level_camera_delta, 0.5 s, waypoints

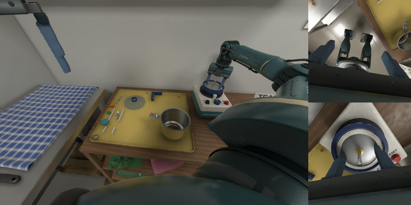R 356 372 571, -1 100 1, 84 1 -55, 65. L -212 84 161, 0 100 0, 82 0 57, 110. Base. Head -35 42. Camera 1310, 0 67 74, 100 0 0

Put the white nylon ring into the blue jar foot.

R500502500500500500507 B500500500
